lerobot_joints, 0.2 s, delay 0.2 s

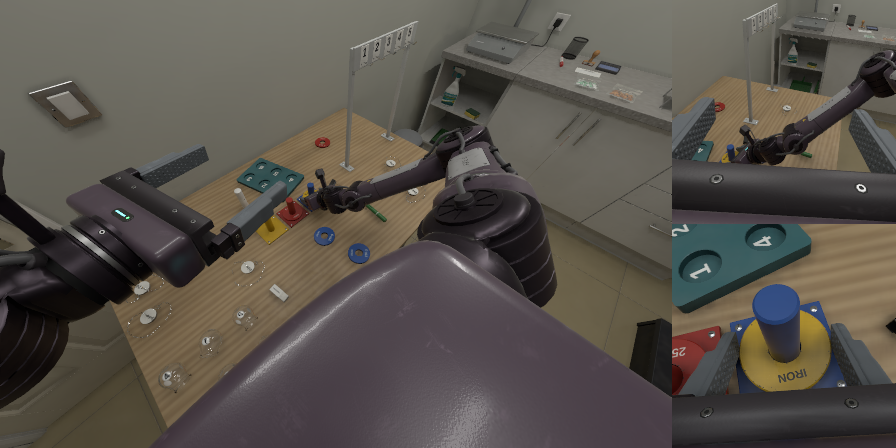R joints 47 66 -93 89 9 -31 -86, 578 -398 830, 78 -14 -62, -17 -98 0, 74. L joints 54 25 -31 144 -65 -21 -78, 323 -106 1310, 28 -94 -18, -96 -27 -3, 110. Torso joints 793. Camera 106 -53 1492, 39 -40 -83, -71 -70 0
{"right_j1.pos": 47.0, "right_j2.pos": 66.1, "right_j3.pos": -93.3, "right_j4.pos": 89.4, "right_j5.pos": 8.8, "right_j6.pos": -31.0, "right_j7.pos": -85.9, "right_grip.pos": 68, "left_j1.pos": 54.1, "left_j2.pos": 25.0, "left_j3.pos": -30.6, "left_j4.pos": 144.3, "left_j5.pos": -65.2, "left_j6.pos": -21.4, "left_j7.pos": -78.3, "left_grip.pos": 100, "t1.pos": 793.1}

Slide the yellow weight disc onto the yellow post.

{"right_j1.pos": 50.2, "right_j2.pos": 72.7, "right_j3.pos": -89.8, "right_j4.pos": 98.4, "right_j5.pos": 1.9, "right_j6.pos": -33.5, "right_j7.pos": -84.6, "right_grip.pos": 59, "left_j1.pos": 54.0, "left_j2.pos": 25.0, "left_j3.pos": -30.5, "left_j4.pos": 144.4, "left_j5.pos": -65.3, "left_j6.pos": -21.4, "left_j7.pos": -78.3, "left_grip.pos": 100, "t1.pos": 793.2}
